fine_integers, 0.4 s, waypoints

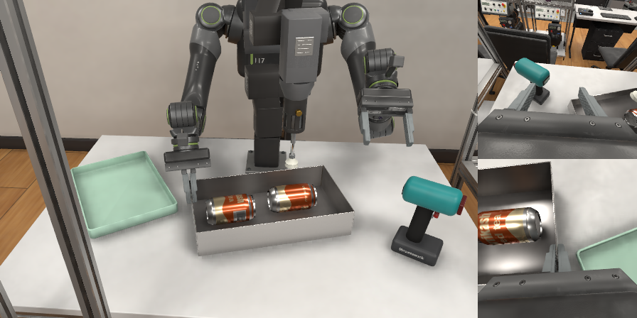R 689 -212 42, 51 14 -85, 26 -96 0, 3. L 689 235 226, 85 0 -53, 0 -100 1, 80. Camera 1482 -18 657, -85 -8 -53, -8 100 -1
68865,-21159,4248,-29274,-3947,-8340,297,68902,23491,22593,27407,65,15243,7979

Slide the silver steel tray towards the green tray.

68812,-21154,4257,-29194,-4087,-8328,2997,68914,23537,22573,27410,75,15245,7979
